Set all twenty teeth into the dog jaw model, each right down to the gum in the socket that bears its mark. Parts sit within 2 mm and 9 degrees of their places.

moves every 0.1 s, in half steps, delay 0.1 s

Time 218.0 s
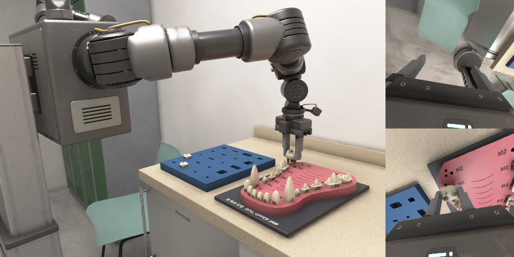C514 R576586483500600500548500412039e553494431 L409539602500600500565500424110e354447582

R502506499
R500514500
R500520500
R500524500
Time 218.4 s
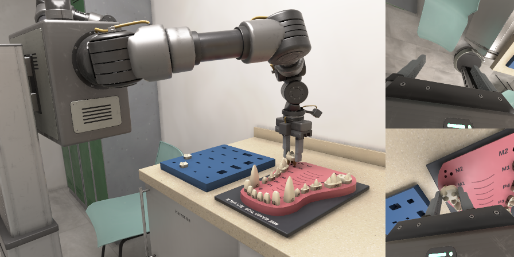C514 R576588483500600500547500412039e553495431 L409539602500600500565500424110e354447582

R500522500
R500520500
R500518500
hold
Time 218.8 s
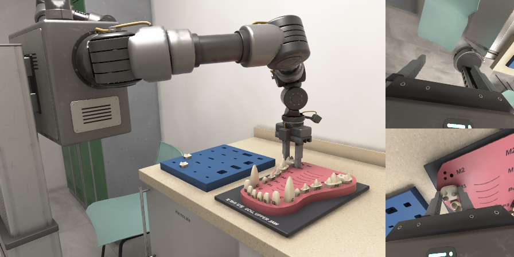C514 R576593483500600500547500412039e553498431 L409539602500600500565500424110e354447582

hold
hold
R500500500500500500510
hold
hold
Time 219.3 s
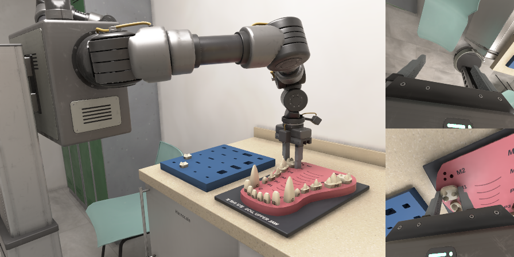C514 R576594483500600500547500412039e553499432 L409539602500600500565500424110e354447582

hold
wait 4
R500490500
R500476500
R500458500
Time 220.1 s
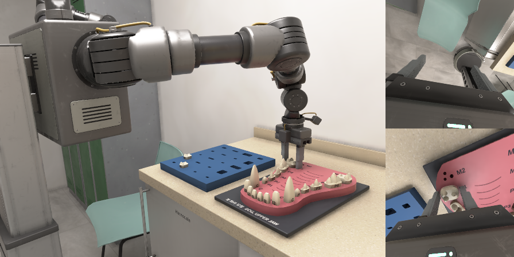C514 R576593483500600500547500412049e553499432 L409539602500600500565500424110e354447582

R496448500
R476444504500512500500e499460487
R451448508500524500500
R429458513500532500500e498468490
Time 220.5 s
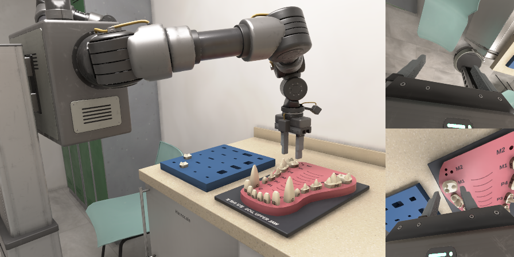C514 R574584483500600500544500410049e553492430 L409539602500600500565500424110e354447582

R417470514500536500500e496470500
R409480517500538500500e493468509
R407486517499538503494e492472517
R407492516499538503500e493480518
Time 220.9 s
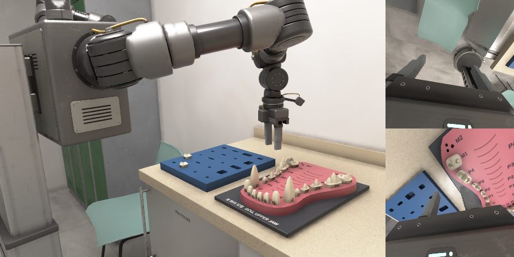C514 R559577486501600501522500402049e552486429 L409539602500600500565500424110e354447582

R407494516501540502500e494496522
R405496516500540500500e493498529
R406496518500538500500e487486540
R407498517500538500500e483482546
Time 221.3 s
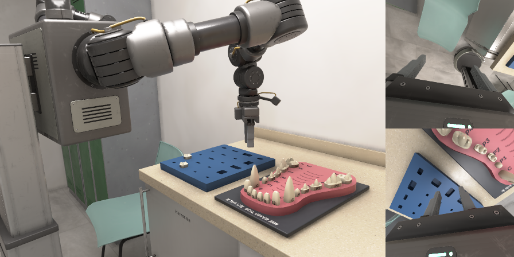C514 R540575489501600500495501400043e551483433 L409539602500600500565500424110e354447582

R407500516501538502500e483490546
R405502516499538503500
R407506516499538503500
R407508517500540500500
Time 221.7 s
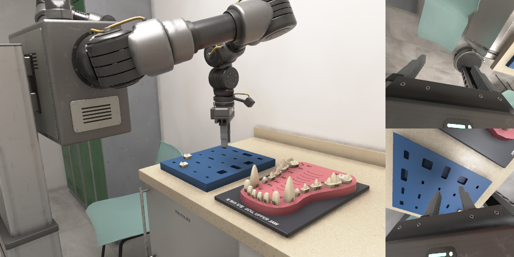C514 R521575492501600500470500405043e547481443 L409539602500600500565500424110e354447582

R407510516500540500500
R407512517501538502500
R409516517501538502500
R419522515500538500500
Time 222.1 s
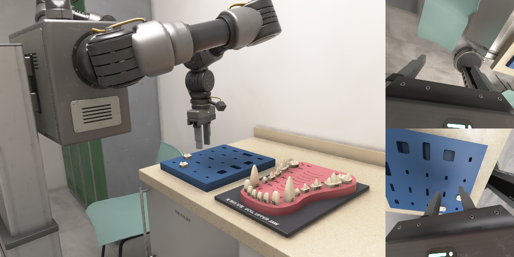C514 R502577495501600500445500416043e542484456 L409539602500600500565500424110e354447582

R435526510500538500500e467520555
R456528508501536502500e473522540
R474526505501532502500
R489516500500520500500
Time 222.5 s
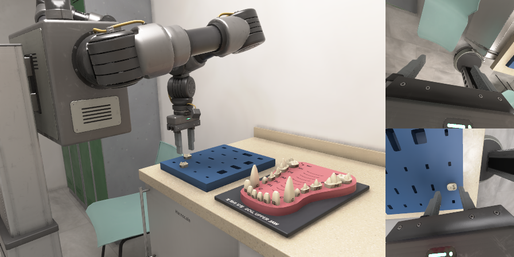C514 R488582498500600500425500433043e535488468 L409539602500600500565500424110e354447582

hold
R500500500
hold
R500500500
